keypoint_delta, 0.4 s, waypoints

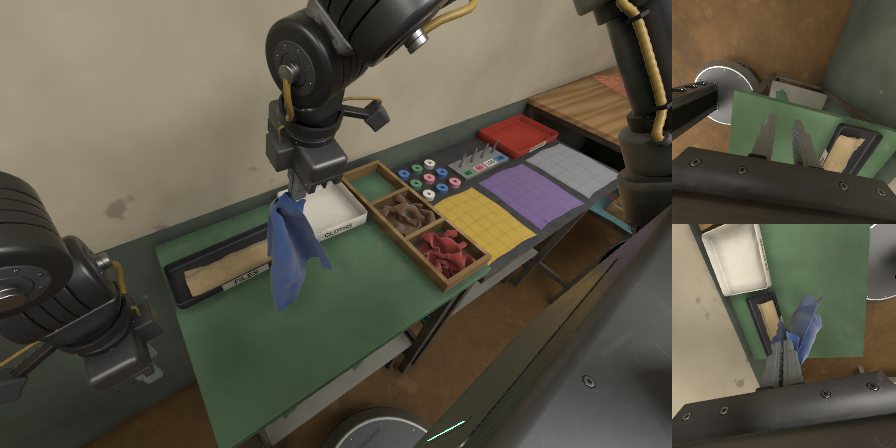R -44 297 339, -16 96 22, 52 28 -81, 2. L -242 457 141, 0 100 0, -57 0 82, 22. Base. Camera 615, 3 74 67, 100 -5 0

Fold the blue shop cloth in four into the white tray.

R471527475506505492511504484 L496496481498500500498500500 B499500500
